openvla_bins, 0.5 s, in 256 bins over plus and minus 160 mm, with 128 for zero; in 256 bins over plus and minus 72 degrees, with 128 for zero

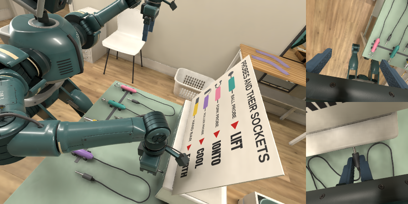R 0 215 515, -3 74 67, -30 63 -71, 14. L -24 -320 726, -20 69 70, -22 67 -71, 110. Base. Camera 572, 20 -69 -70

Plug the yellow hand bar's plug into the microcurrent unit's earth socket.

137 131 128 128 128 128 0 128 128 128 128 128 128 255 128 128 128
